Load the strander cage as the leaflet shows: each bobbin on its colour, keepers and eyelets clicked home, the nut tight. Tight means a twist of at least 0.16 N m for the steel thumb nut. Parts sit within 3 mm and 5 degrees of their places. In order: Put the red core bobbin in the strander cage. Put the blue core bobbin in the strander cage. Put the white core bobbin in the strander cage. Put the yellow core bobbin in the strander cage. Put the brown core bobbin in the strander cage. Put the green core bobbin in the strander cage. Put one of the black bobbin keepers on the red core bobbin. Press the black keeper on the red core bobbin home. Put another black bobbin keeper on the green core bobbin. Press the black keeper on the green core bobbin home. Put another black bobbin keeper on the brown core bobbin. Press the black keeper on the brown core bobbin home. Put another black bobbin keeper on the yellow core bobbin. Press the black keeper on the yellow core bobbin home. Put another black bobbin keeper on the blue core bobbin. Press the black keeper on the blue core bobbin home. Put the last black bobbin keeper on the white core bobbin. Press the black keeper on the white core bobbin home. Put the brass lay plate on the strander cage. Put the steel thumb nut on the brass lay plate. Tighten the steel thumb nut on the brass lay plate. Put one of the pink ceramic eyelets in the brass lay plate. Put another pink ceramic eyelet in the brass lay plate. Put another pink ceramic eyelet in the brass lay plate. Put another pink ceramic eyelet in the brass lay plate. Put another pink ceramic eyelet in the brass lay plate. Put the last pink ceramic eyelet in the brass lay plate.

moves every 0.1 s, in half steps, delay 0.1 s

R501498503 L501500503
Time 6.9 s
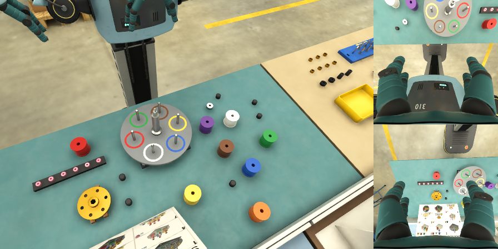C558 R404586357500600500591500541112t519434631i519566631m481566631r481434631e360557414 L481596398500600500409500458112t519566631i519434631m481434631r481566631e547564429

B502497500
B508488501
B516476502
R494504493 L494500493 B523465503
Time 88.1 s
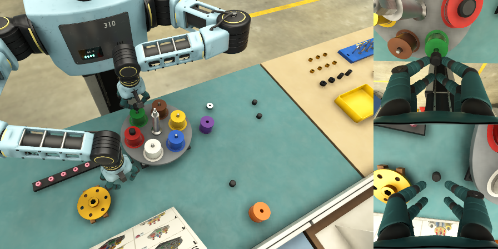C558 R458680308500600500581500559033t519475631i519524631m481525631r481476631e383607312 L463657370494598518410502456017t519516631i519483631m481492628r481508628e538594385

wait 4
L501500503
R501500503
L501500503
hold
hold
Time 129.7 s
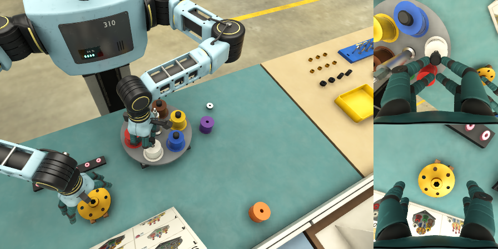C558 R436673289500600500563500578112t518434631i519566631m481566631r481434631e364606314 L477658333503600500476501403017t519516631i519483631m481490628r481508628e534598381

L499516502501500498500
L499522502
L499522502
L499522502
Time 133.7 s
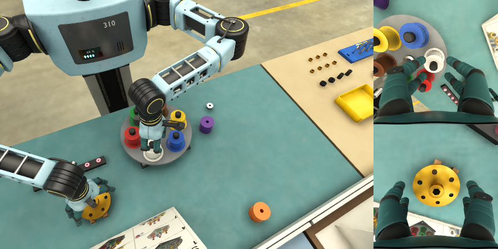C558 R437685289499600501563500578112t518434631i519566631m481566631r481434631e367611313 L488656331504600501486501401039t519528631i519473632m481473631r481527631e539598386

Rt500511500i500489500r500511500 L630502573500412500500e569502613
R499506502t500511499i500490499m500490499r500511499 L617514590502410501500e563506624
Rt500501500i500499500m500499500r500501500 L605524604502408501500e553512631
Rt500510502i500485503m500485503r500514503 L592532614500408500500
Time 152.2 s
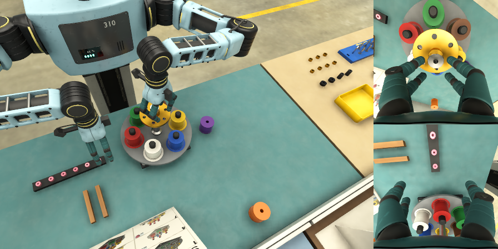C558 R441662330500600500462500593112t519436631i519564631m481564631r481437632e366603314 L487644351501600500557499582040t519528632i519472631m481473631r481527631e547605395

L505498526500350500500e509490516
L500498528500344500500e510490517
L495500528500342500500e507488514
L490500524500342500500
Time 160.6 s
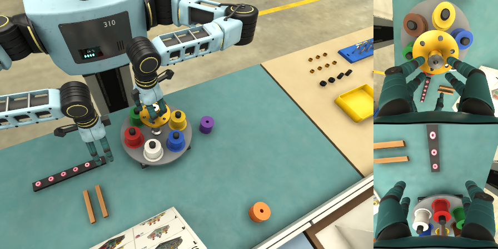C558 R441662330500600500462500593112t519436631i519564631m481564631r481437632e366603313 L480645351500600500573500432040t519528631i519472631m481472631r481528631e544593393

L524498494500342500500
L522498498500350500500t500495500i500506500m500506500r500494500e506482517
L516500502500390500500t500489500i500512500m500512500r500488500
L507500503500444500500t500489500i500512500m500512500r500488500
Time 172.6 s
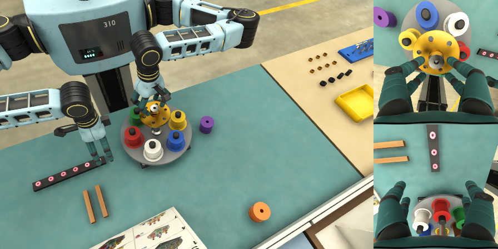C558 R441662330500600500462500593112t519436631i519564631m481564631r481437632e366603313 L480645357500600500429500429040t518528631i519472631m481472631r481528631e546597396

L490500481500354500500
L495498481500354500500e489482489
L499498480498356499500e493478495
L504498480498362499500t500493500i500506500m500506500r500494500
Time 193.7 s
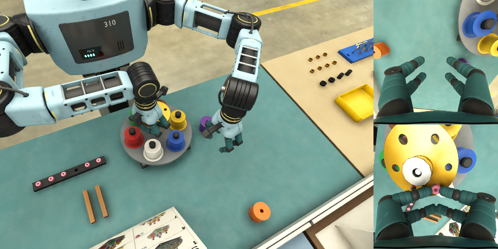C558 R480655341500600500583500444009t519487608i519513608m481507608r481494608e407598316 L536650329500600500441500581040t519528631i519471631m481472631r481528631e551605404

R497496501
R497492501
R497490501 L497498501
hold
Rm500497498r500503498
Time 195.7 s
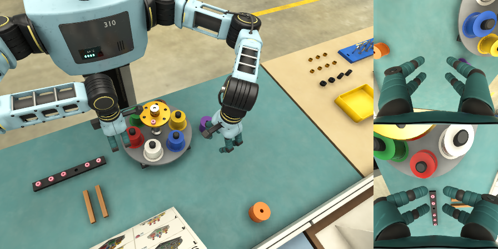C558 R453660332501600500534500406023t519480609i519519609m481519609r481481609e380600312 L536650329499600500441499581040t519528631i519471631m481472631r481528631e551606404

R376572477502588501500
R378574475502588501500
R389578477499584502500
R400580480499580502500
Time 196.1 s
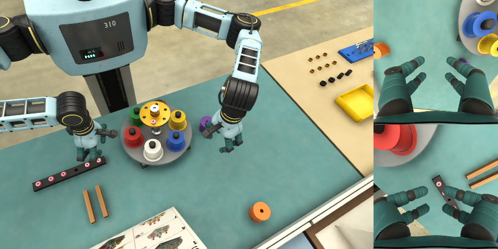C558 R434671328501600501486501401023t519480609i519519609m481519609r481481609e359605316 L536650329499600500441499581040t519528631i519471631m481472631r481528631e551606404

R428572486499564502500
R454558492499548502500
R477536497499528502500
hold
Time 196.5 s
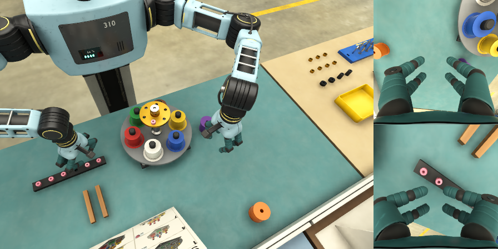C558 R421683325500600501450501414023t519480609i519519609m481519609r481481609e347610322 L536650329500600500441500581040t519528631i519471631m481472631r481528631e551606404

hold
R497502501
hold
R499500502
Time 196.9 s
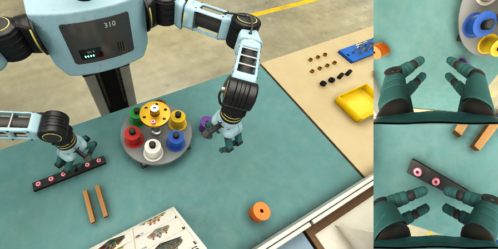C558 R420685325500600500445500417023t519480609i519519609m481519609r481481609e346611322 L536650329500600500441499581040t519528631i519471631m481472631r481528631e551606404

hold
hold
R501498503
R503498503
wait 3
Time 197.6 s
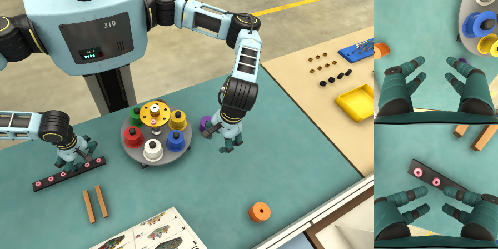C558 R420685325500600500445500417023t519480609i519519609m481519609r481481609e346611322 L536650329500600500441499581040t519528631i519471631m481472631r481528631e551606404

hold
R500516500
R498530499499502497500
R498540499
R497542501
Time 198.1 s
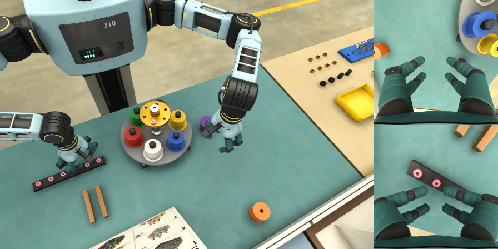C558 R420687325500600500445500417023t519480609i519519609m481519609r481481609e347611322 L536650329500600500441500581040t519528631i519471631m481472631r481528631e551606404

R497536501
R499526502500500500500
R499516502
hold
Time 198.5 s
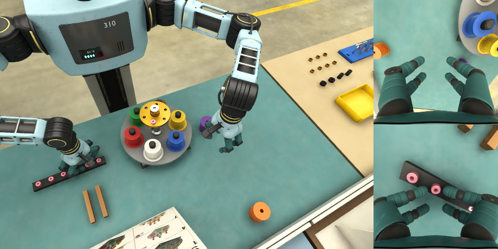C558 R420693325500600500444500417023t519480609i519519609m481519609r481481609e347614322 L536650329500600500441500581040t519528631i519471631m481472631r481528631e551606404

R499504502
hold
Rt500504501i500496501m500495501r500505501
hold
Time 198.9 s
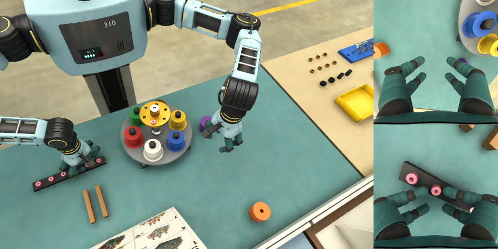C558 R420694325501600500444500417022t519481608i519519608m481519609r481481609e347614322 L536650329500600500441500581040t519528631i519471631m481472631r481528631e551606404

Rt500504500m500495500r500505500
Rt500504501i500496501m500495500r500505500
Ri500496501m500495500r500505500
Rt500499501i500501501m500495500r500505500
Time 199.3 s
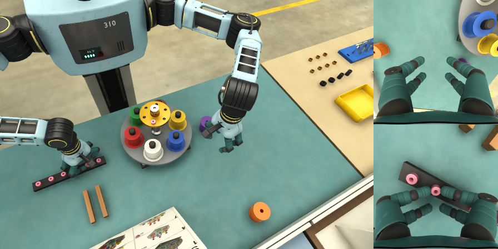C558 R420694325501600500444500417012t519486609i519515609m481513609r481487609e347614322 L536650329500600500441499581040t519528631i519471631m481472631r481528631e551606404

Rm500495500r500505500
Rm500495500r500505500
Rm500495500r500505500
R499494502t500501500i500498500m500499499r500501499
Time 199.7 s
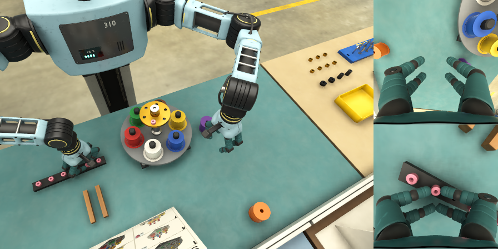C558 R420694325501600500444500417013t519486608i519515608m481507609r481493609e347614322 L536650329500600500441499581040t519528631i519471631m481472631r481528631e551606404

R499486502m500500498r500500498e501490498
R499480502t500502500i500497499m500499498r500501498e501486498
R497474501
R499474504t500502499
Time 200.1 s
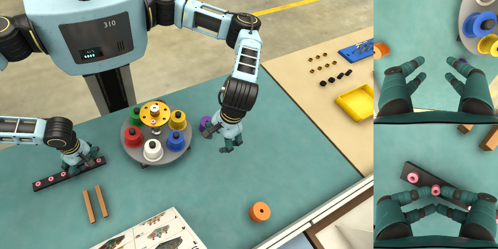C558 R420692325501600500444500417012t519486609i519515609m481507608r481493609e347613322 L536650329500600500441499581040t519528631i519471631m481472631r481528631e551606404

R499474504
R499482502
hold
R499496502
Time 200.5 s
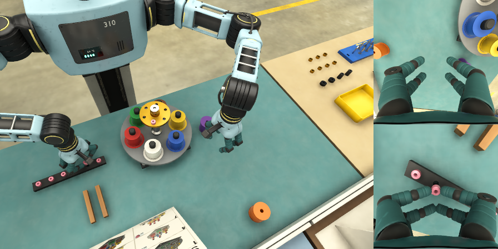C558 R420688325501600500444500417012t519486609i519515609m481507608r481493608e347611322 L536650329500600500441499581040t519528631i519471631m481472631r481528631e551605404

hold
R499498502
hold
R501496503
R508486507500496500500
R520470514500492500500
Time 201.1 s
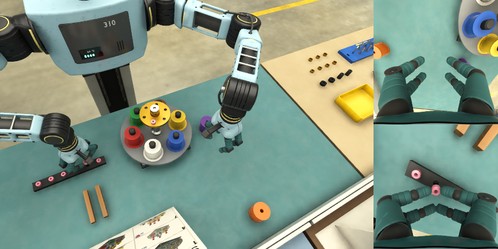C558 R420688325500600500444500417012t519486609i519515609m481507608r481493608e347611322 L536650329500600500441499581040t519528631i519471631m481472631r481528631e551605404

R537444526500486500500
R551424535500480500500
R564408545500474500500
R571402548500472500500
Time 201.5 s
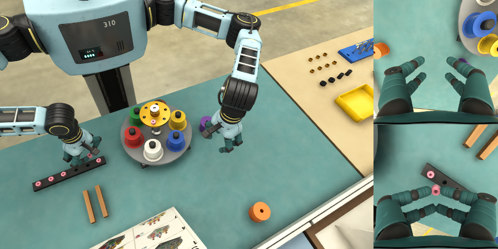C558 R426679329501600500451500413012t519486609i519515609m481507608r481493608e351609319 L536650329500600500441500581040t519528631i519471631m481472631r481528631e551605404

R579404551500472500500
R585408551500472500500e604456470
R593414554500472500500
R599422554500470500500
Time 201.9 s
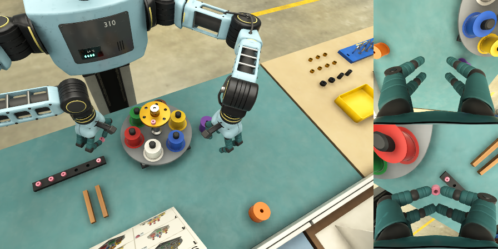C558 R439664336500600500465500406012t519486609i519515609m481507608r481493608e364603314 L536650329500600500441499581040t519528631i519471631m481472631r481528631e551605404

R605428555500470500500
R609436552500472500500
R609444550500472500500
R604454548501474498500
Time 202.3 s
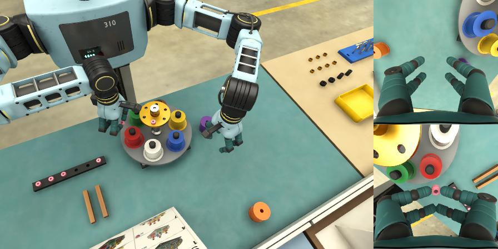C558 R456653344499600499481499402012t519486609i519515609m481507608r481493608e384597312 L536650329500600500441499581040t519528631i519471631m481472631r481528631e551605404

R582472537501478498500
R558490527501484498500
R533500515
hold
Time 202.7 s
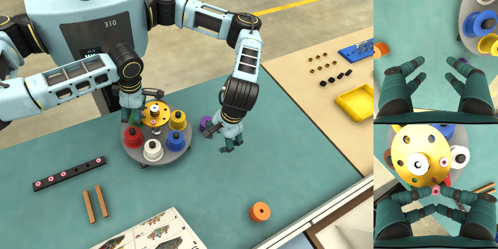C558 R469648350499600500492500400012t519486609i519515609m481507608r481493608e401595315 L536650329499600500441499581040t519528631i519471631m481472631r481528631e551605404

hold
hold
hold
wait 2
R496500500
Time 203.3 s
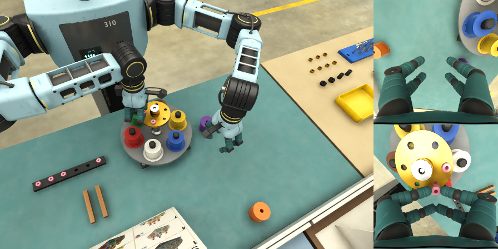C558 R471649350500600500493500400012t519486609i519515609m481507608r481493608e403595316 L536650329499600500441499581040t519528631i519471631m481472631r481528631e551605404

R494500500
hold
hold
hold
hold
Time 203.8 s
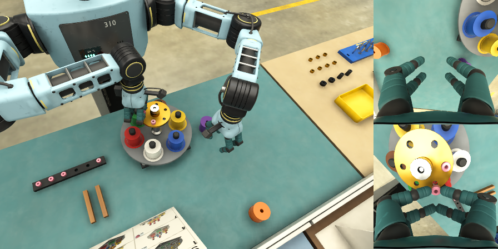C558 R470649350500600500493500400012t519486609i519515609m481507608r481493608e402595315 L536650329499600500441499581040t519528631i519471631m481472631r481528631e551605404

R497506503
R497514503501500498500
R497520503
R497520501
R497518501
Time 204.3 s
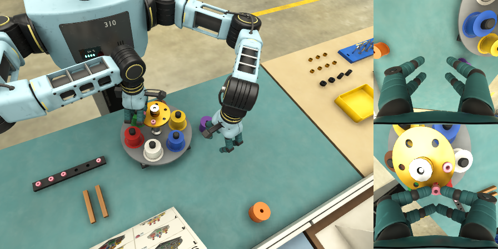C558 R470651350500600500493500400012t519486609i519515609m481507608r481493608e402596315 L536650329499600500441499581040t519528631i519471631m481472631r481528631e551605404

R497516501
R497514503
R497512503
hold
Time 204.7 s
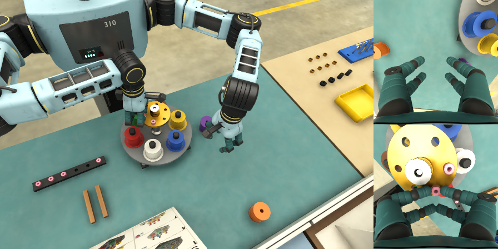C558 R470654350500600500493500400012t519486609i519515609m481507608r481493608e402597315 L536650329499600500441499581040t519528631i519471631m481472631r481528631e551605404

hold
hold
R496500500
hold
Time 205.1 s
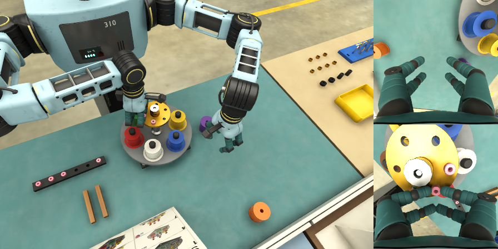C558 R470654350500600500493500400012t519486609i519515609m481507608r481493608e402598315 L536650329499600500441499581040t519528631i519471631m481472631r481528631e551605404

hold
R497502501i500497498
R497506501t500502499i500496498m500498499r500502499
Rm500498498r500503498
Ri500496498m500497498
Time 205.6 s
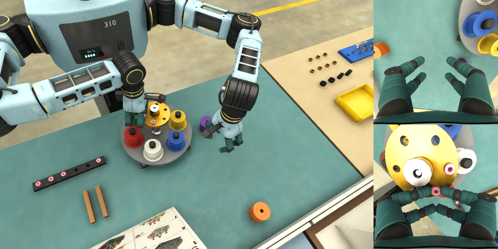C558 R470655350500600500493500400012t519486609i519514608m481507608r481493608e402598315 L536650329499600500441499581040t519528631i519471631m481472631r481528631e551605404

R497500501t500503499i500495498r500503498
R497494501t500503498i500494496m500496497r500504497
R497490501t500504498i500493496m500495497r500505497
R496488500m500495496r500505496
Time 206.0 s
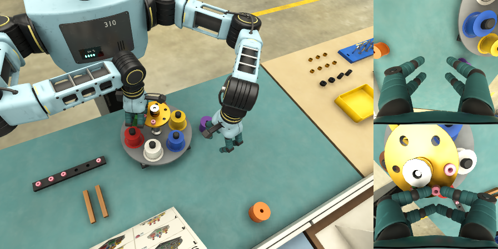C558 R470655350501600500493500400011t519487608i519514608m481506608r481494608e402598315 L536650329499600500441499581040t519528631i519471631m481472631r481528631e551605404

Rt500503499i500495497m500497498r500503498
hold
Rt500500501i500499500m500499499r500501499
R497498501t500501500m500497499r500503499
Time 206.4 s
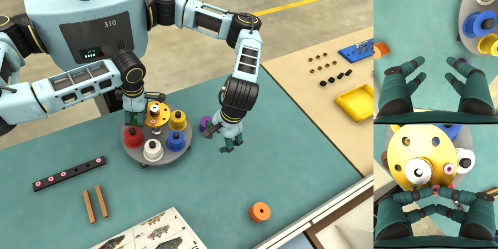C558 R470653350500600500493500400006t519489608i519511607m481506608r481494608e402597315 L536650329499600500441499581040t519528631i519471631m481472631r481528631e551605404

Ri500498500
Rr500504498
Rr500503498
R497498501i500500499m500499499r500501499
R496496500t500499500i500501500m500501500r500499500
R484488496500502500500t500497500i500504500m500504500r500496500
R467484487500506500500t500494500i500506500m500505500r500495500
R436496470500512500500t500493501i500507501m500511500r500488500e431492485
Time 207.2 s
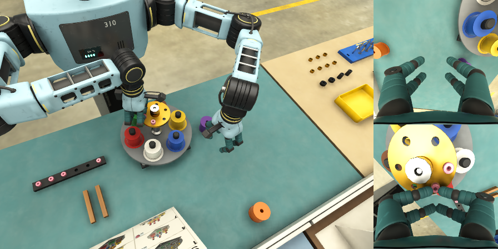C558 R470653350500600500493500400008t519488608i519512608m481508609r481493609e402597315 L536650329499600500441499581040t519528631i519471631m481472631r481528631e551605404

R406512456500516500500m500510500
R384530445500518500500
R372540438499520502500
R367544439499522502500
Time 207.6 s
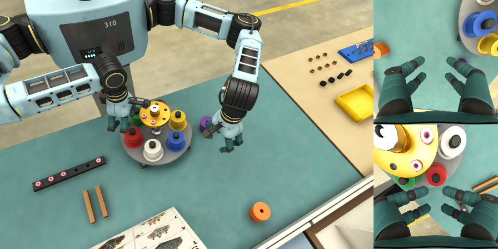C558 R458654344501600500485500401021t519481609i519518609m481518609r481482609e387597312 L536650329499600500441499581040t519528631i519471631m481472631r481528631e551606404

R367548439501522503500
R369548439501522503500
R367548439501522503500
R367548439499522502500
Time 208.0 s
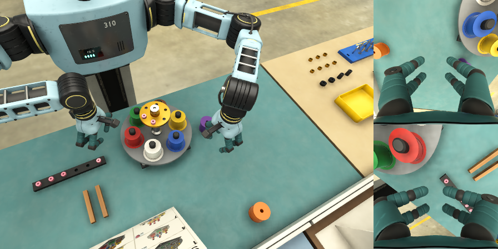C558 R437661334501600500474501403022t519481609i519519609m481519609r481481609e363602315 L536650329499600500441499581040t519528631i519471631m481472631r481528631e551606404

R367548439499522502500
R368548437499522502500
R368546437499522502500
R366546436499522504500
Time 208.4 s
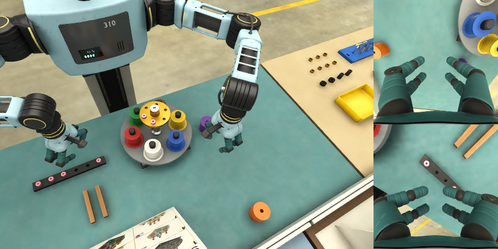C558 R417669323501600501462501407022t519481609i519519609m481519609r481481609e340606326 L536650329499600500441499581040t519528631i519471631m481472631r481528631e551606404

R367548439499522504500
R371554440499522504500
R381558446499520502500
R407556459497516501500
